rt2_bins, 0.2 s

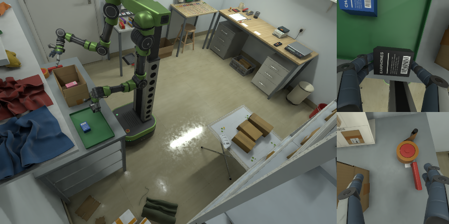R 571 -409 191, 57 0 -82, 0 -100 0, 126, tips 0 -75 145, 12 74 146, -12 74 147. L 455 157 93, 11 0 -99, 4 -100 0, 69, tips 0 43 145, 12 -43 147, -12 -44 147. Base. Camera 698 1181 1333, -47 -43 -77, -80 58 16

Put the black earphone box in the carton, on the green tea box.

0 128 128 128 128 128 128 0 128 128 128 128 128 128 128 128 128 133 113 159 128 111 128 145 128 128 128 128 128 128 128 128 128 128 128 128
